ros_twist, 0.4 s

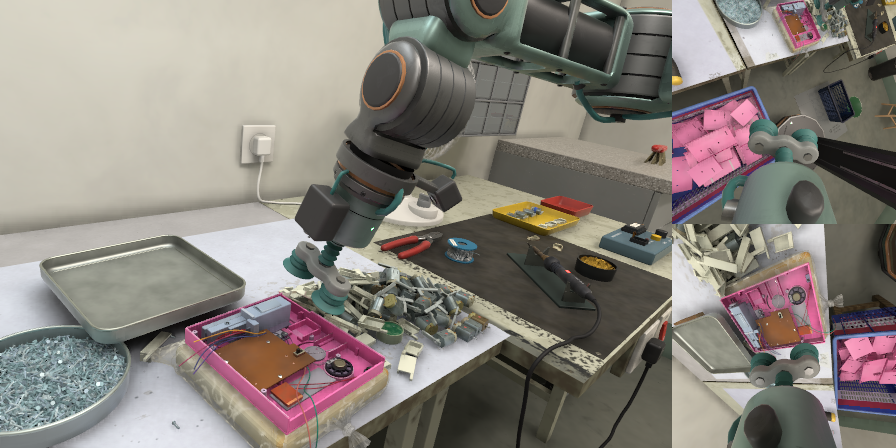R 496 -439 136, 32 -6 -95, -67 69 -27, 40. L 544 -22 289, -17 -54 -83, -96 -10 26, 40. Camera 479 -59 338, 1 -94 -34, -99 -6 13

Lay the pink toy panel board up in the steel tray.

right_twist: {linear: {x: 0.056, y: 0.020, z: -0.049}, angular: {x: -0.16, y: 0.08, z: 0.14}}
right_gripper: {position: 0.040}
left_twist: {linear: {x: 0.000, y: -0.001, z: 0.000}, angular: {x: 0.00, y: 0.00, z: 0.00}}
left_gripper: {position: 0.040}
